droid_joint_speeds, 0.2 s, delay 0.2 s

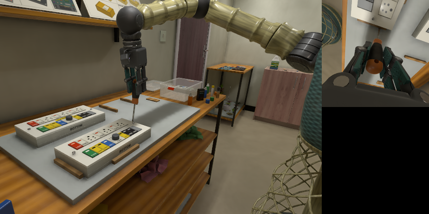R joints 123 47 53 99 110 84 -1, 740 -317 957, -12 -11 -99, 69 -72 0, 29. Torso joints 564. Base. Camera 841 388 1138, -26 -91 -34, -97 25 5

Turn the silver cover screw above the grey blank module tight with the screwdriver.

[-0.02, 0.03, 0.03, 0.02, -0.03, -0.15, 0.00, 0.82, 0.000, 0.000, 0.000, 0.00]
